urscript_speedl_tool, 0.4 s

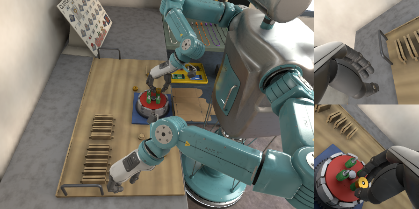R 53 590 658, 2 100 3, -100 2 3, 20, tips 14 28 124, 24 63 125, 7 63 125. L -40 581 256, 0 100 0, 89 0 45, 21, tips 15 -29 125, 23 -64 126, 7 -65 126. Base. Camera 1552, 6 72 69, 100 -8 0

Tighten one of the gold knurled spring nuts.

speedl(in_tool([0.000, 0.000, 0.002, 0.02, 0.00, -1.95]), a=5) # right
rq_move(192) # right
set_thumb([0.001, -0.005, 0.001]) # right
set_index([0.000, 0.006, 0.000]) # right
set_middle([-0.001, 0.007, 0.000]) # right
speedl(in_tool([0.000, 0.000, 0.000, 0.00, 0.00, 0.00]), a=5) # left
rq_move(199) # left
set_thumb([0.000, 0.000, 0.000]) # left
set_index([0.000, 0.000, 0.000]) # left
set_middle([0.000, 0.000, 0.000]) # left
set_base([0.000, 0.000, 0.000])
